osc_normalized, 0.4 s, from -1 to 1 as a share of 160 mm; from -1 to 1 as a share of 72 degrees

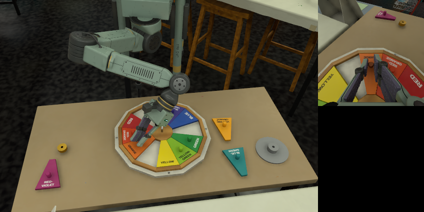R 712 58 53, 49 -50 -71, -72 -70 0, 15. Base. Camera 1287 205 830, -69 -9 -72, -14 99 0

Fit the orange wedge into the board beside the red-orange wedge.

[0.000, -0.003, 0.007, 0.000, 0.000, 0.000, 0.47, 0.000, 0.000, 0.000]
